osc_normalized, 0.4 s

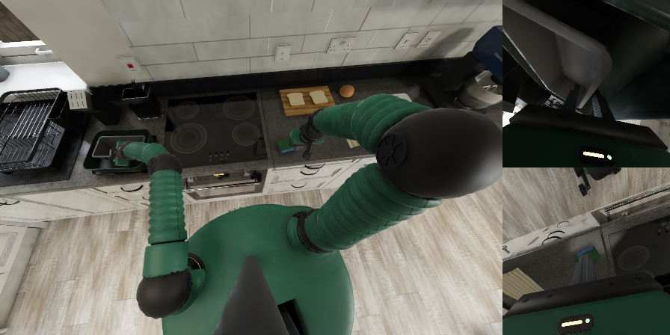R 388 -324 955, 25 -8 -97, 29 96 0, 0. L 698 520 805, 42 65 -63, -90 27 -33, 30. Base. Camera 92 -18 1582, 39 -13 -91, -31 -95 0

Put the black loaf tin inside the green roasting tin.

[-0.003, -0.002, 0.002, 0.000, 0.000, 0.000, 0.73, -0.160, 0.053, 0.430, 0.000, 0.000, 0.000, 0.45, 0.000, 0.000, 0.000]
